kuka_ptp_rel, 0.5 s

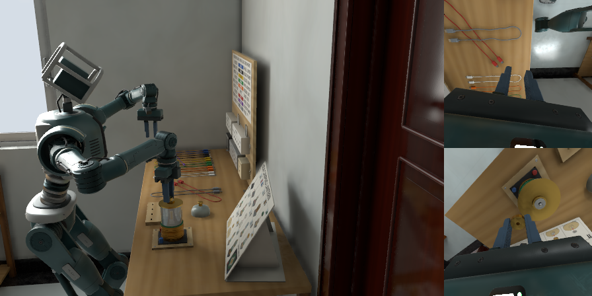R joints 89 67 -79 111 -87 100 -112, 415 -320 194, 0 0 -100, 42 91 0, 26. L joints 108 60 -81 124 112 -105 142, 340 231 281, 0 0 -100, -97 26 0, 27. Torso joints 373. Base. Camera 440 -1783 805, 11 95 -29, 99 -12 -1

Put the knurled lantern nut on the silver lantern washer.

R: PTP_REL {A1 -0.99, A2 -6.97, A3 0.04, A4 0.30, A5 -0.54, A6 -0.16, A7 -1.40}
R: GRIP(20.9)
L: PTP_REL {A1 -0.04, A2 0.07, A3 -0.01, A4 -0.01, A5 -0.03, A6 0.01, A7 -0.09}
